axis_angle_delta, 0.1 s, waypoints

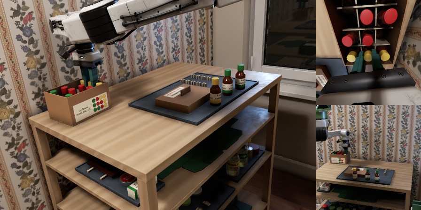R 940 60 93, 0 0 -100, 97 22 0, 23. Base. Camera 50 644 412, 64 -67 -38, -74 -66 -8

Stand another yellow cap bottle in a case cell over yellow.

position: 0.0 0.0 -0.2; rotation: 0.42 0.91 0.04 0.4; gripper: 3.3
base: 0.0 0.0 0.0
